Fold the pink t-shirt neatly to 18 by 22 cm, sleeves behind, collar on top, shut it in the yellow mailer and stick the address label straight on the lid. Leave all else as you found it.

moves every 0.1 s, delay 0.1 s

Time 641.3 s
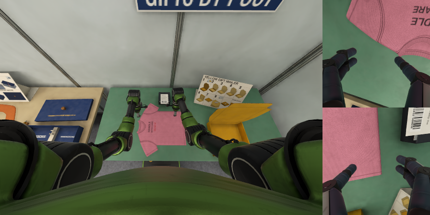C562 R531723358500598519501481598083t500449646i512549647m488549647e547647281 L451723356500597523499523403079t500548645i512452647m488452647e446650274 E500562

R527513487494500500500t500505500i500495500m500495500 L504515490492500500500t500495500i500505500m500505500
R526514487493501500500t500505500i500495500m500495500 L504515490492500500500t500495500i500505500m500505500
R525514486493500500500t500505500i500495500m500495500 L504515491493500500500t500496500i500505500m500505500
R524514486493500500500t500505500i500495500m500495500 L504515490493500500500t500495500i500505500m500505500
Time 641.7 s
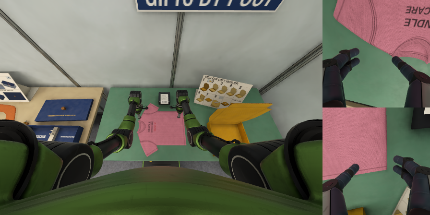C562 R539727354500599514501486599071t500455646i512543647m488543647e550648280 L452728353500599515499515401068t500542645i512457647m488457647e446649278 E500562

R522513487493500500500t500505500i500495500m500495500 L504514491493500500500i500505500m500505500
R520512488493500500500t500505500i500495500m500495500 L504512492493500500500t500497500i500503500m500503500
R518511489494500500500t500505500i500496500m500496500 L503511492493500500500t500488498i500509499m500509499
R516510489495500499500t500506499i500496499m500496499 L503509493494500500500t500498500i500502500m500502500
